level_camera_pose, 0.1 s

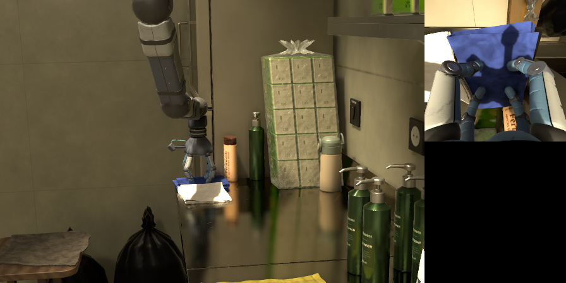R -59 541 2057, 0 100 0, 63 0 77, 64, tips 0 -40 147, 40 0 146, 0 40 147, -40 0 147. Base. Camera 1369, 0 20 98, 100 3 0
R485635764500600500563500577064t500500500i500500500m500500500r500500500 B500500500

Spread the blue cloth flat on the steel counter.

R485637764500600500563500577064t500500501i501500501m500501500r499500500
